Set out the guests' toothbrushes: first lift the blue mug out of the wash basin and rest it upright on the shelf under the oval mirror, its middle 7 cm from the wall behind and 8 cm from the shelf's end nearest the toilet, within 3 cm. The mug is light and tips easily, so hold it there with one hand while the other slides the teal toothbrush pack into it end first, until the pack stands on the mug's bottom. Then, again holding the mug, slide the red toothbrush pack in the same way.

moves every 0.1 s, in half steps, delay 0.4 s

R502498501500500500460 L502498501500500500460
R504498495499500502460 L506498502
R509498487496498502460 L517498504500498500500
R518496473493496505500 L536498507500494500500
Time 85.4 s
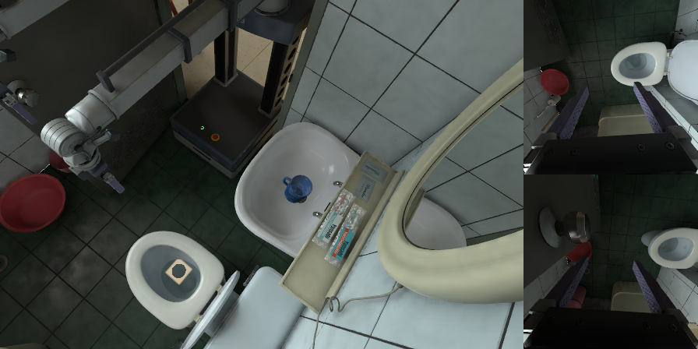C567 R345704368500600500581500442080e360641389 L414704319500600500581500442080e429641340

R526496457489492507460 L556498508500490500500
R538494440487490510500 L576498512500486500500
R549492424482488511500 L598498515500484500500
R556490416480486512500 L608498518498482499500
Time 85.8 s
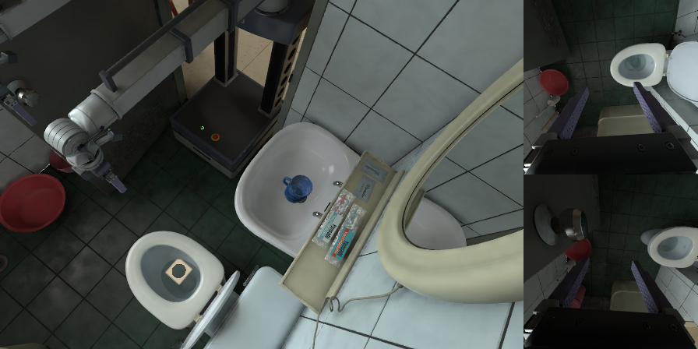C567 R346704366499600498582500443070e361641388 L417704319500600500582500443075e430641340

R561488413477486512500 L613498518498482499500
R564484415477486512500 L611498518500482500500
R567482418477486512500 L611496518501482498500
R570480421478486510500 L612496519500482497500
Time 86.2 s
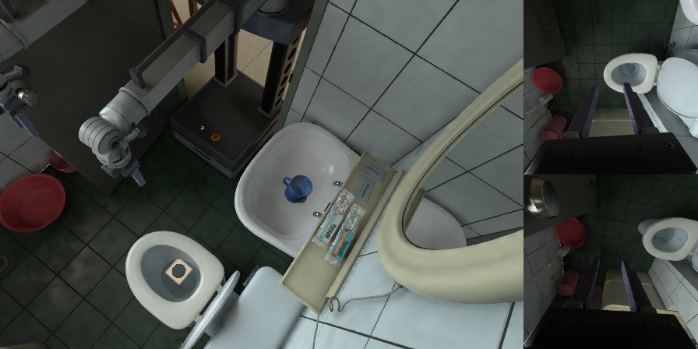C567 R355703352492599487586500449035e371641383 L434704322500600500587500452040e444641343

R573478423477486509500 L612498517498482499500
R576476426477486509500 L612498517498480499500
R578476430478488507500 L611498518501480498500
R581474433478488507500 L612498519501482498500
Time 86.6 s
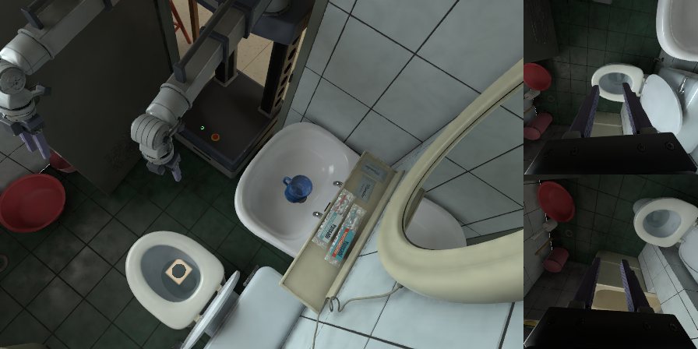C567 R369701334486594470591500459035e386641376 L458704326500600500593500464040e466641348

R583470434476486506500 L613498518500482497500
R584468438476486506500 L612498517500482497500
R586468442476486506500 L611498518498480499500
R589466447478486505500 L611498518498480499500
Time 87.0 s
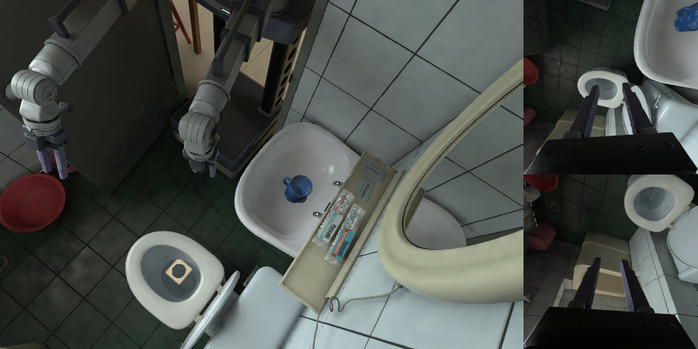C567 R386696318484588454595500468035e401641371 L482704329501600500597499478040e486641353

R591464449478486505500 L612498519500482497500
R590464453476488503500 L611498518501482498500
R593462456476488503500 L612498519501482498500
R592462463477488502500 L609498517500482497500
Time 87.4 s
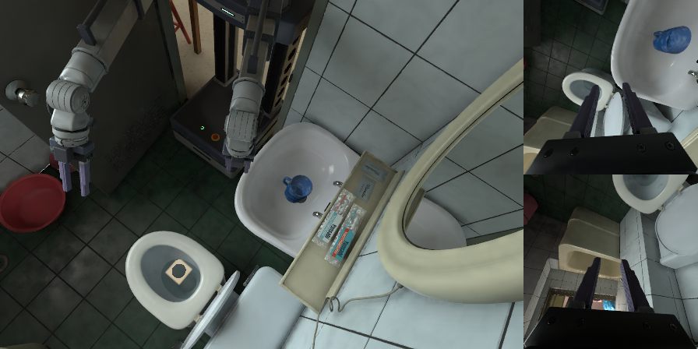C567 R404690304486578439597500478035e417641368 L506704333501600500600499492040e506641357

R591462467477488502500 L606498517500482497500
R581466472480488502500 L594498517498484499500
R566470478483490501500 L578498514498486499500
R546478486489494501500 L553498509500490497500
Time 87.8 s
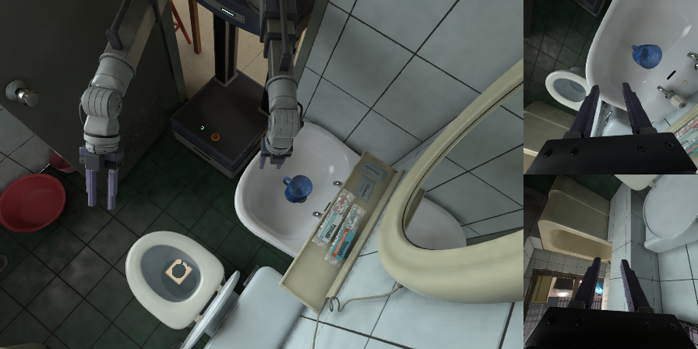C567 R424683294490566426599500487035e432641366 L531704336502600501600498505040e526641361

R526486494493496499500 L532498506
R513490498 L515498505501498498500
R503494500
hold
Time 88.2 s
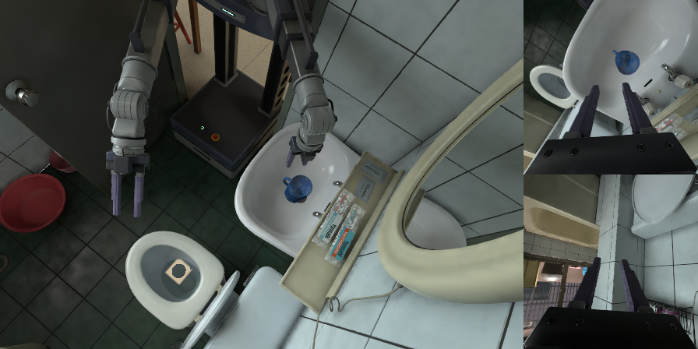C567 R440677288495557418600500494035e444641365 L550704339502600500599498516040e542641364

R499496502500500500500 L499496502
hold
hold
R497498503
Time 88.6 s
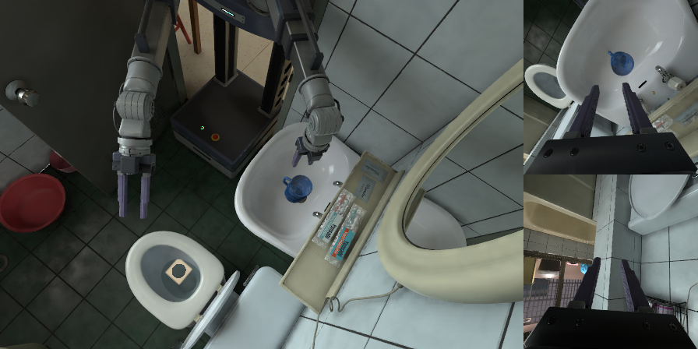C567 R443676287496554416600500495035e447641365 L553704340503600501598497518040e546641364

R495498503 L497498503
hold
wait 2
R499500502 L499502502
R497510503e500512503 L499510502e499512502
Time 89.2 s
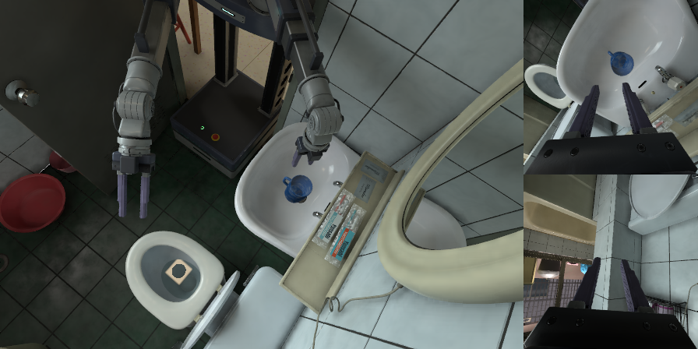C567 R443676288496555416600500495035e446641365 L553704340503600501598497518040e546641364

R497522503e500524500 L499522502e499524502
R499534502e500536500 L499534502e499536502
R499544502e501542498 L499544502e500542503
R499554502e501546496 L499554502e502546501
R499556502e500546494 L499558502e502546501
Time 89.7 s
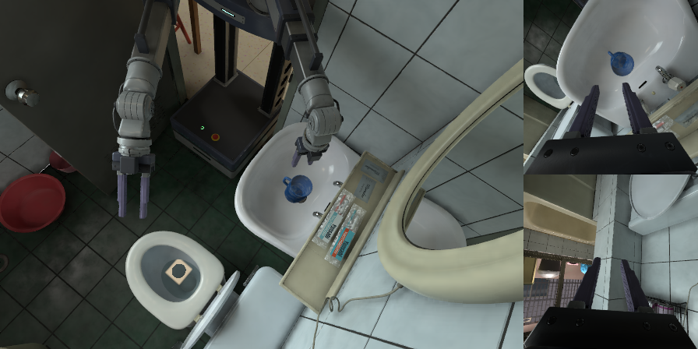C567 R443677288496554416600500495035e446642365 L553705340503600501598497518040e546642364

R499550502e500544497 L499554502e500544503
R499548502e500544500 L499556502e499544502
R499548502e500544500 L499556502e499544502
R499546502e500544500 L499554502e499544502
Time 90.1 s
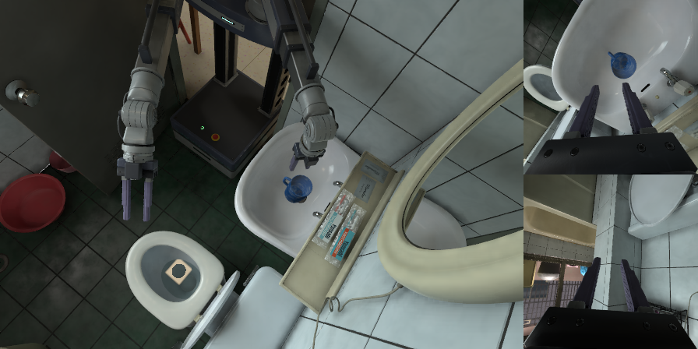C567 R443686288496555417600500495035e446651365 L553714340503600501598497518040e546651364

R499546502e500544500 L499554502e499544502
R497548503e500544500 L499556502e499544502
R497550503e500544500 L499556502e500544503
R499548502e500544500 L499554502e499544502
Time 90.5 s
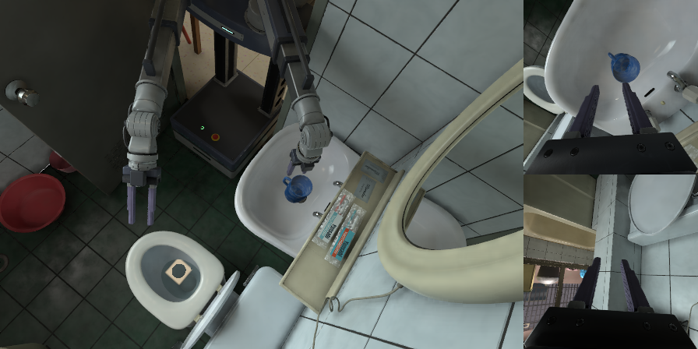C567 R443696288496556417600500495035e446661365 L553724340503600501598497518040e546661364

R499546502e500544500 L499554502e499544502
R499546502e500544500 L499556502e499544502
R499544502e502544501 L499550502e499544502
R499536502e502544504 L499542502e499544502
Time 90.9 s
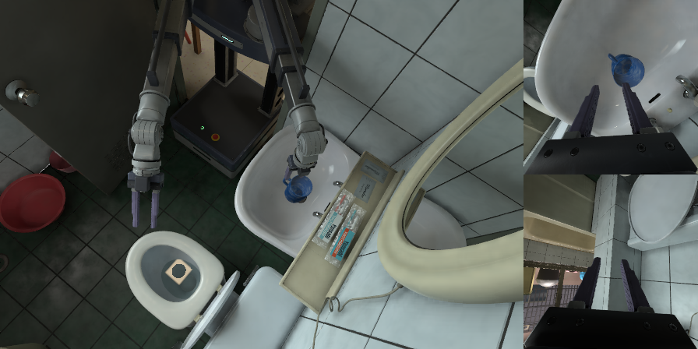C567 R443706288496556417600500495035e446671365 L553734340503600501598497518040e546671364

R499522502e502530504 L499526502e499530502
Re500512503 L499508502
hold
hold
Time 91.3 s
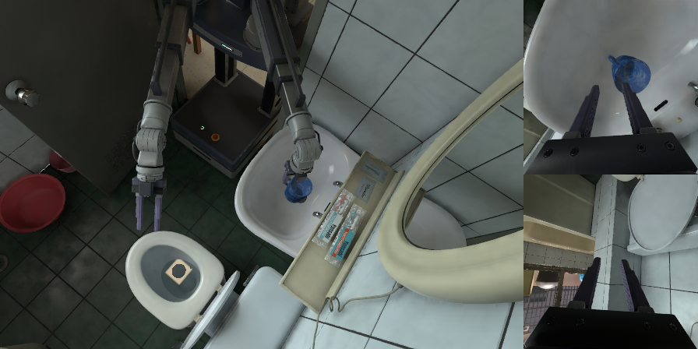C567 R443716288496556417600500495035e446681365 L553744340503600501598497518040e546681364

hold
L504498498500498500500
L510498498
L513498498498498499500
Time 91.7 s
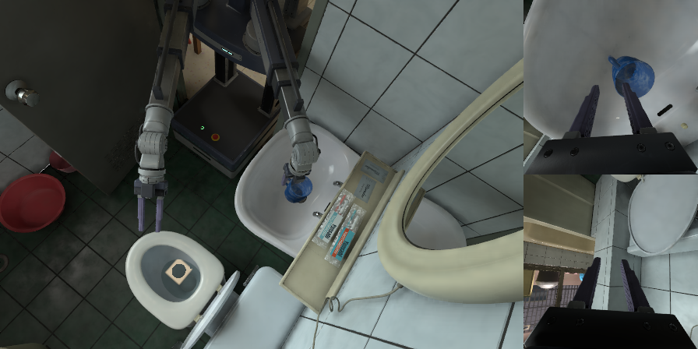C567 R443719288496554416600500495035e446685365 L553748340503600501598497518040e545685364

L511498496498498499500
hold
hold
hold
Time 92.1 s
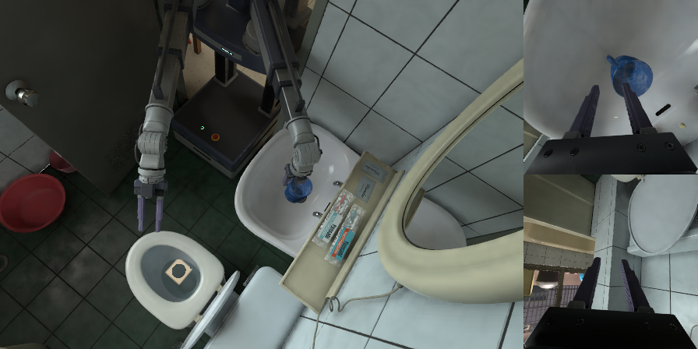C567 R443719288496554416600500495035e446685365 L554748339503600501598497519040e546685364

R499498502
R499508502e502510501 L499508502e502510501
R499524502e502528501 L499524502e502528501
R499540502e500540500 L499542502e503540500
R499550502e500546497 L499550502e503546500
R499550502e500546497 L499552502e503546500
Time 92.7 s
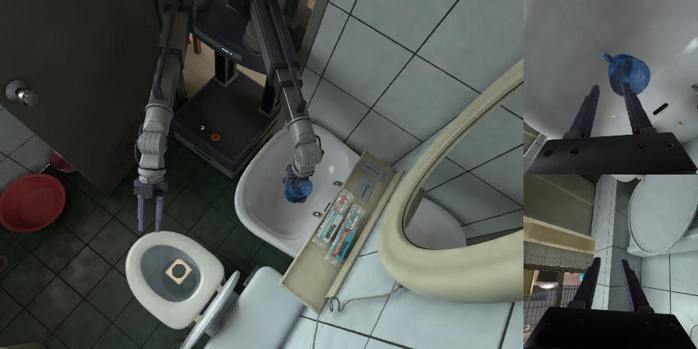C567 R443719288496555416600500495035e446685365 L555748339503600500598497520040e547685363

R499546502e500546500 L499548502e503546500
R499532502e500540503 L500536500e503540500
R499514502e500520503 L500516500e503520500
L499502502
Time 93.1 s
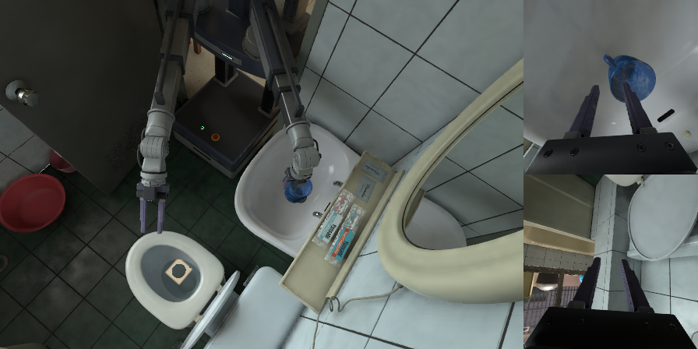C567 R443727288496555417600500495035e446692365 L555755339503600500598497520040e548692363

hold
hold
hold
L499498502500500500460
